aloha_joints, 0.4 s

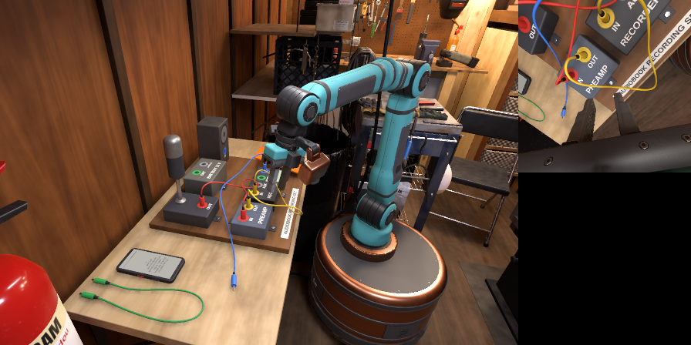R joints -76 -1 95 -3 75 -85, 220 612 158, 9 17 -98, -30 -94 -19, 28. Camera -137 1185 596, 51 -70 -51, -80 -60 2
[-1.334, -0.014, 1.660, -0.054, 1.302, -1.487, 0.25]

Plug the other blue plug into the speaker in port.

[-1.295, 0.207, 1.450, 0.321, 1.323, -1.396, 0.25]
